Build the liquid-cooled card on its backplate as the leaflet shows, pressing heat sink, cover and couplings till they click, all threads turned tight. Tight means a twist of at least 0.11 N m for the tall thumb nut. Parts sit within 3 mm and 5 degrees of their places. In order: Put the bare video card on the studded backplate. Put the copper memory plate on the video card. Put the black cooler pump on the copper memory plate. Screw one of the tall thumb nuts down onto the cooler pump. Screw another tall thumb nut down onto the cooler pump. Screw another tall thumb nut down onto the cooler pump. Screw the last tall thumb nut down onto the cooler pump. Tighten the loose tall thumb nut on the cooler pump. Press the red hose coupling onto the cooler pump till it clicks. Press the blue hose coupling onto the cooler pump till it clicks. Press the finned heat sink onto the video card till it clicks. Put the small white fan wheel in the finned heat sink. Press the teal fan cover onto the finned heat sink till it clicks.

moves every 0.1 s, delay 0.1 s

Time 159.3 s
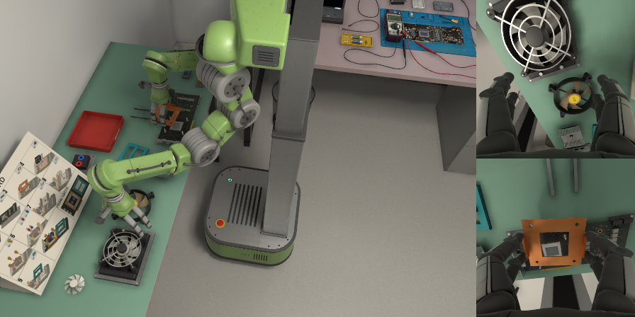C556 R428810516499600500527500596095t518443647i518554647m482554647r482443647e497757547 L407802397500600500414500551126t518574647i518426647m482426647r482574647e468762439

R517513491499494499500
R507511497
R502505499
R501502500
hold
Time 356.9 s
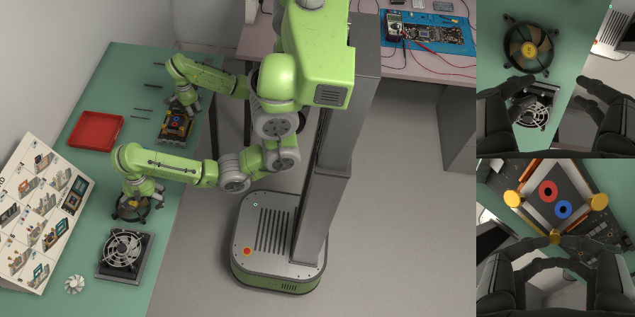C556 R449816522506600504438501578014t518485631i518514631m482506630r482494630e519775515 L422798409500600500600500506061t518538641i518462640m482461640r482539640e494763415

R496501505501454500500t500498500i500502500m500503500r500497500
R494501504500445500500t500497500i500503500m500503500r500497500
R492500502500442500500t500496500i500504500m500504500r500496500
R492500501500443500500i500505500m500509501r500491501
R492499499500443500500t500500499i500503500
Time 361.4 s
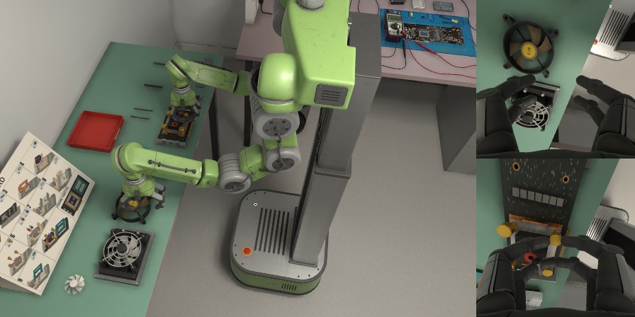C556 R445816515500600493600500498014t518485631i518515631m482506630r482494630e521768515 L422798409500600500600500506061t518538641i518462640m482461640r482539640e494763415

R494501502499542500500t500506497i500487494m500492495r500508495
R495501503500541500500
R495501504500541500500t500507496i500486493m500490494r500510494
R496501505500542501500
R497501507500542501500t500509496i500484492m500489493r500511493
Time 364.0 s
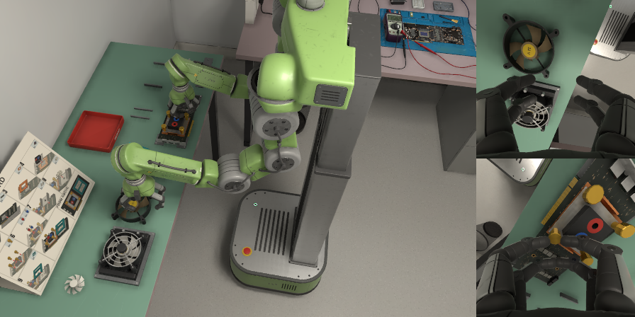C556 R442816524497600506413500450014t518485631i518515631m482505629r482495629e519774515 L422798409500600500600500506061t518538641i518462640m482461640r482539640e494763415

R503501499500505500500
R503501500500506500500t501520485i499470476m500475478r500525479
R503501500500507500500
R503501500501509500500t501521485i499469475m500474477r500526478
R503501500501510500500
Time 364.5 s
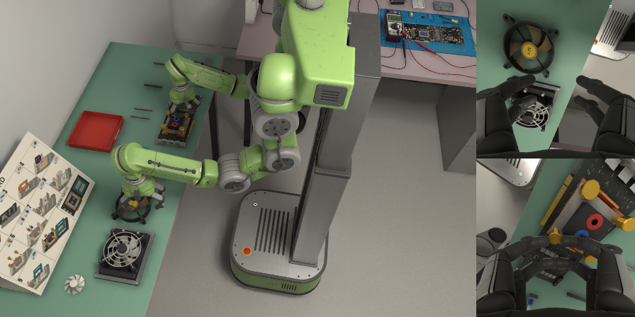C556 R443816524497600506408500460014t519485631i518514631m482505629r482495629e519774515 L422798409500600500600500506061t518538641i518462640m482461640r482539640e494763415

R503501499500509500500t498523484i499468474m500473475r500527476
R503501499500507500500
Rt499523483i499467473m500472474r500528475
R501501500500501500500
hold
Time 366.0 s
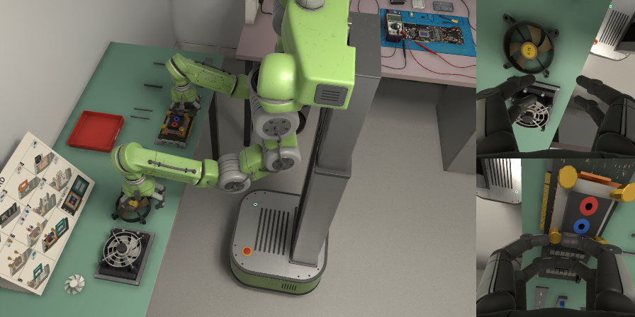C556 R445816524500600507400500498014t521485631i518515631m482505629r482495629e519774515 L422798409500600500600500506061t518538641i518462640m482461640r482539640e494763415

hold
hold
R502501498500507500500
R504501498500515500500
R504501497500517500500
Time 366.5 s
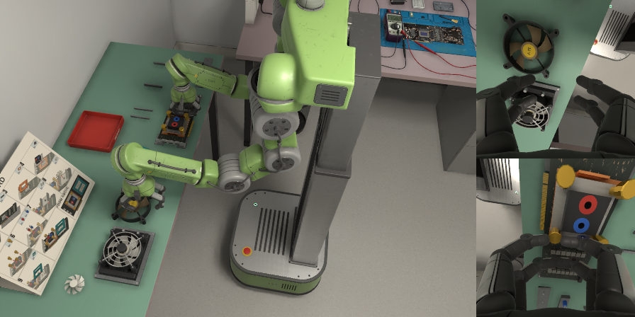C556 R445816524500600507400500503014t521485631i518515631m482505629r482495629e519774515 L422798409500600500600500506061t518538641i518462640m482461640r482539640e494763415

R504501497500516499500
R503501498500511499500
hold
hold
R501501498500501500500
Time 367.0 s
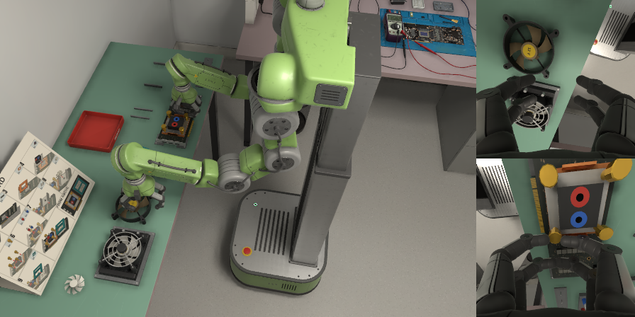C556 R446816524502600507403500525014t521485631i518515631m482505629r482495629e519775515 L422798409500600500600500506061t518538641i518462640m482461640r482539640e494763415

hold
hold
R502501497500508500500
R503501496500515500500
R503501496500517499500
R503501496500516499500
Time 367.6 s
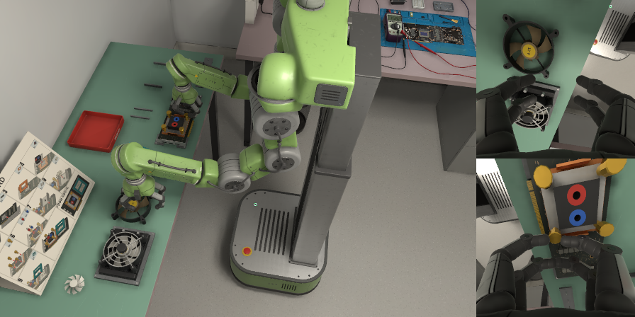C556 R447816524502600506407500535014t521485631i518515631m482505629r482495629e519775515 L422798409500600500600500506061t518538641i518462640m482461640r482539640e494763415

R502501497500511500500
hold
hold
R502501498501508499500
R502501497501515499500t497523483i501466472
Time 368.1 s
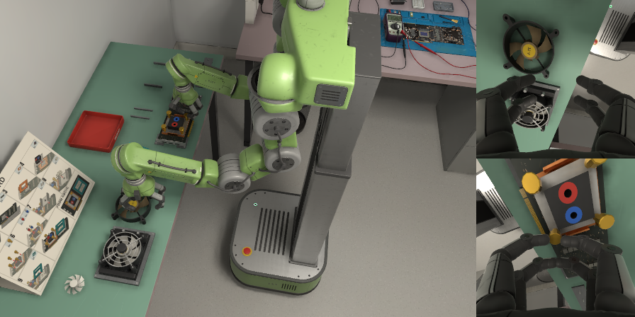C556 R447816523503600506413500550014t521485631i518515631m482505629r482495629e519775515 L422798409500600500600500506061t518538641i518462640m482461640r482539640e494763415

R503501496500517500500i501466472
R503501497500515500500i501467472
R503501499500510500500i501466472
Rt502524483i501466472
R502501500i501466472
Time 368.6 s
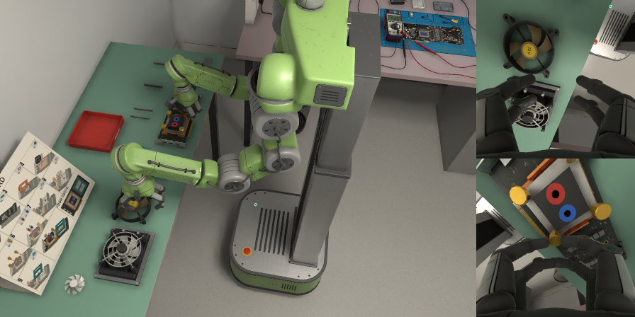C556 R448816522505600505429500571015t516485631i518515631m482505629r482495629e519775515 L422798409500600500600500506061t518538641i518462640m482461640r482539640e494763415

hold
R501502500500500499500i501466470
hold
hold
R500500500500500500500
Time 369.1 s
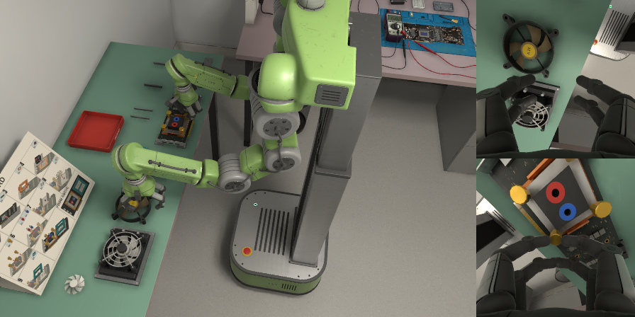C556 R448816522505600504429501571014t519486632i518515632m482505629r482495629e519775515 L422798409500600500600500506061t518538641i518462640m482461640r482539640e494763415

hold
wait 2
R501499500500500500500
hold
Rr500527475
Rm500473474r500526475
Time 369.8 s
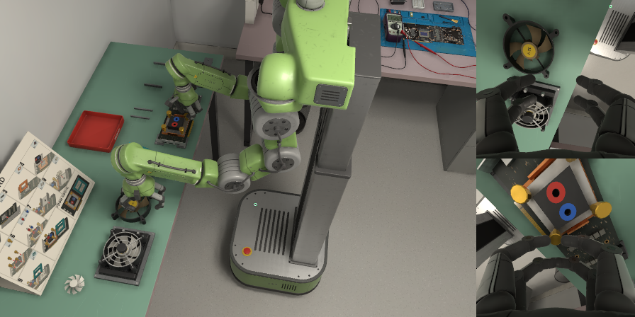C556 R448816522505600504429501570013t519486632i518515632m482505629r482495629e519775515 L422798409500600500600500506061t518538641i518462640m482461640r482539640e494763415

Rt499521482i500467471m500474475r500525476
R501500499t499511493i500481489m500487490r500513490
R501502499501501500500t500499500i500499500m500502500r500498500
R501502499501502500500i500501500m500504500r500496500
Rt500498500i500502500m500505500r500495500
Rt500497500i500503500m500504500r500496500
Rt500495500i500504500m500504500r500496500
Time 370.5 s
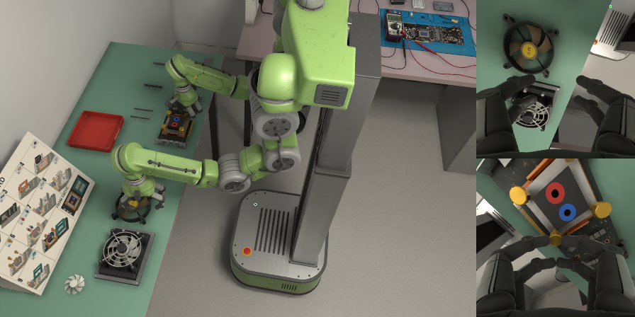C556 R448816522505600505430500571015t519485631i518516631m482508629r482492629e519775515 L422798409500600500600500506061t518538641i518462640m482461640r482539640e494763415

Rt500494500i500508500m500511501r500489501
Rt500497499i500505499
Rt499500499i500501499r500493501
Ri500497500m500503501r500497501
Ri500497500
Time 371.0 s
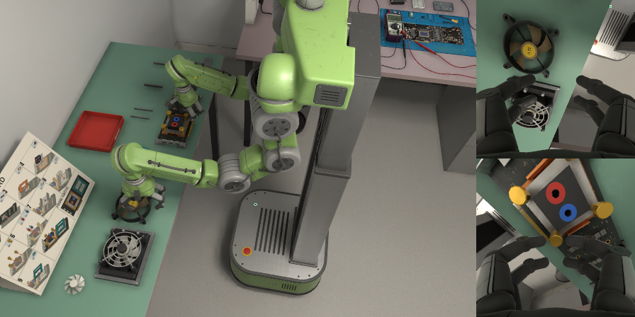C556 R448816522505600505430500571027t519480631i518522631m482519630r482481630e519775515 L422798409500600500600500506061t518538641i518462640m482461640r482539640e494763415

Rr500500501
Rm500499500
Rr500501500
hold
Rm500499500
Ri500499500
R501492500500499500500t500501500i500497499m500497499r500503499
R501481500500498500500t500504498i500493497m500494497r500507497
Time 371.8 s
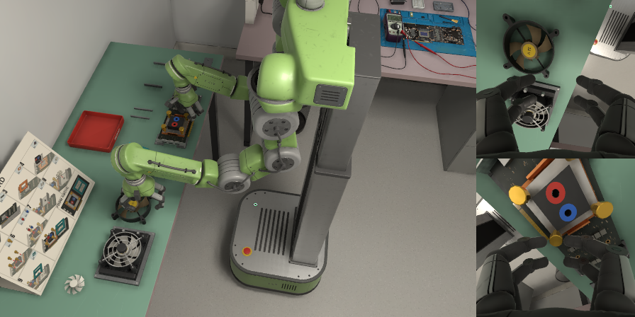C556 R448816522506600505430501571023t518481631i518519631m482519631r482481630e519775515 L422798409500600500600500506061t518538641i518462640m482461640r482539640e494763415

R500476500500490500500t500501500i500499500m500499500r500501500
R498481500500474500500i500502501m500501501r500498501
R497488500500460500500m500503502
R496495500500454500500
R496498500500452500500
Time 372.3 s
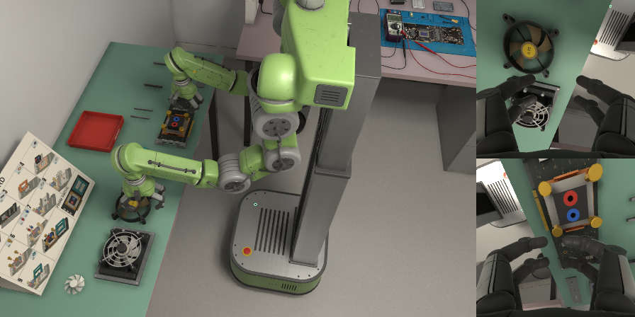C556 R447807522503600507406500533020t518482630i518518631m482518631r482482630e518770515 L422798409500600500600500506061t518538641i518462640m482461640r482539640e494763415

R496500500500451500500
R496500499500451500500
R496499500500452500500
R496499500500451500500
R496500500500451500500
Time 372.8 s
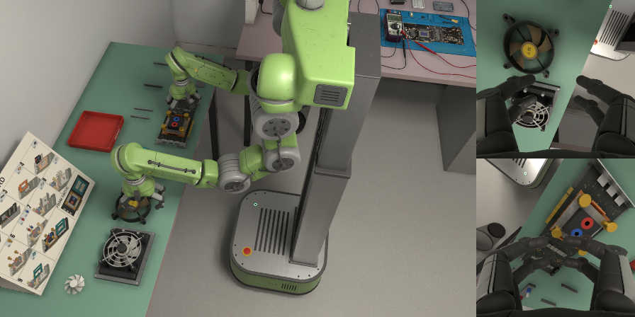C556 R444807522497600507412501452021t518482631i518519631m482518631r482482630e519769515 L422798409500600500600500506061t518538641i518462640m482461640r482539640e494763415

R496499500500452500500
R496499500500452500500
R496500500500452500500
R496500500500451500500
R496499501499451500500
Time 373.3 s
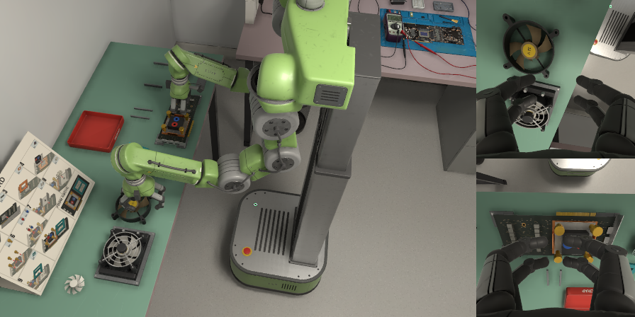C556 R441807521493600501495501400021t518482631i518519631m482518631r482482630e519767515 L422798409500600500600500506061t518538641i518462640m482461640r482539640e494763415

R496499501499451500500
R495499500500452501500
R495499500500451501500
R496499500500451500500
R496500500500451500500
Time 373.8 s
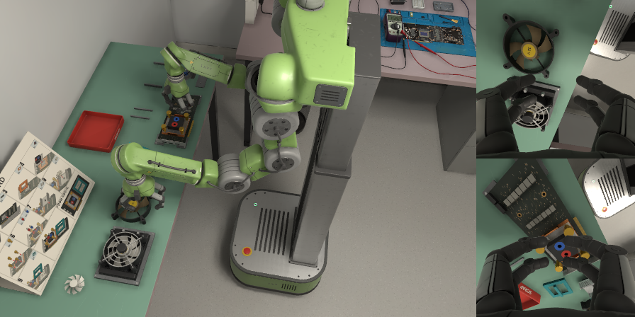C556 R438807521496600494578500437021t518482631i518519631m482518631r482482630e516763516 L422798409500600500600500506061t518538641i518462640m482461640r482539640e494763415

R495500500500451501500
R495499500500452501500
R495498500500452500500
R495499500500451500500
R496500499500451500500
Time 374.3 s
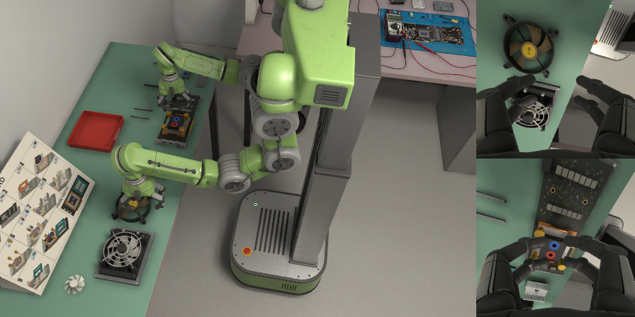C556 R435807521502600493597499524021t518482631i518519631m482518631r482482630e510757517 L422798409500600500600500506061t518538641i518462640m482461640r482539640e494763415

R496499499500451500500
R496500500500453500500
R496503500500456501500
R497508499499465501500
R499514500500481500500
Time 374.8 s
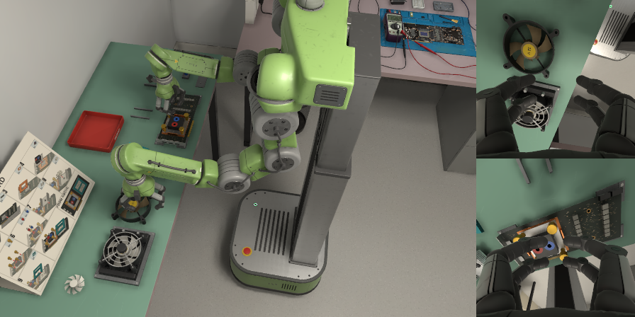C556 R432808521507600497544500590021t518482631i518519631m482518631r482482630e505751517 L422798409500600500600500506061t518538641i518462640m482461640r482539640e494763415

R500515500500494500500
R501509500
R501503501
hold
R501500500
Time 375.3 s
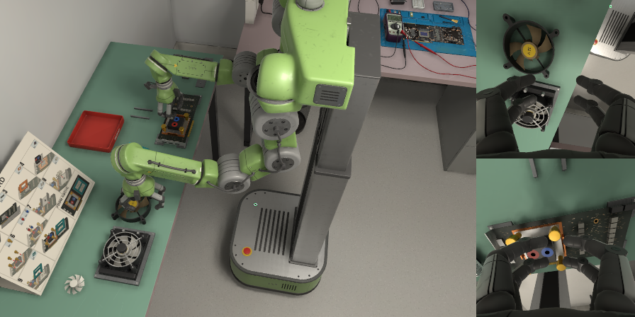C556 R432813521507600498534500594021t518482631i518519631m482518631r482482630e504753517 L422798409500600500600500506061t518538641i518462640m482461640r482539640e494763415

hold
hold
hold
R500505500t500505500i500495500m500495500r500504500
R500509500t500506500r500505500
R500506500500501500500i500495500m500495500r500505500
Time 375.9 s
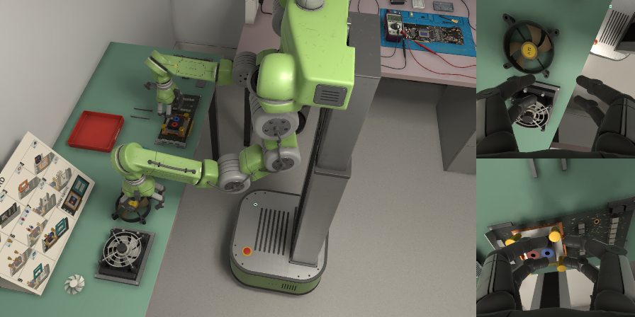C556 R432815521507600498534500594019t518483631i518518631m482518631r482482631e504753517 L422798409500600500600500506061t518538641i518462640m482461640r482539640e494763415

R501502501500502500500t500498500m500495500r500505500
R501502501500505500500i500499499m500495500r500505500
R501502500500510500500m500495500r500505500
R500501498500519500500m500495500r500505500
R499500496500527500500m500495500r500505500
